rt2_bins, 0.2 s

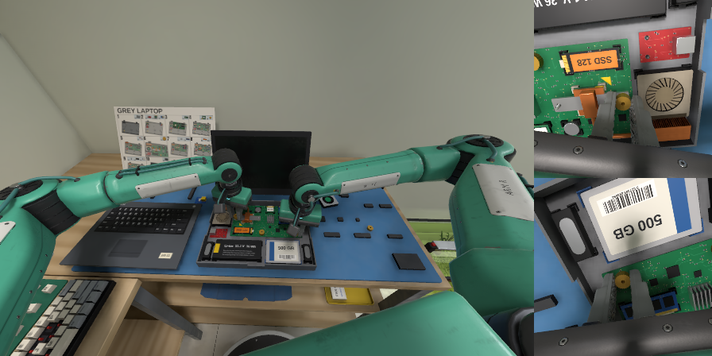R 419 -179 831, 1 0 -100, 40 91 1, 17. L 521 -1 840, 0 0 -100, 52 85 0, 17. Base. Camera 137 -20 1334, 73 -17 -66, -23 -97 0

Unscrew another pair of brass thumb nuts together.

0 128 128 128 128 128 216 255 128 128 128 128 128 216 255 128 128 128
